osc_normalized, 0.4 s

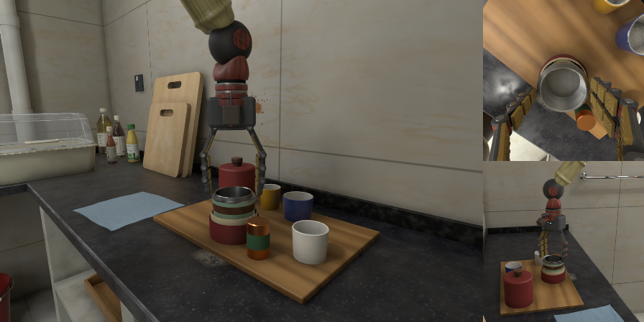R 629 -157 119, 0 -1 -100, 67 -75 1, 90. Camera 222 -541 281, 73 65 -19, 66 -75 -1

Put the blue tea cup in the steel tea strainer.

[0.303, -0.102, 0.108, -0.002, -0.003, 0.031, -0.37]
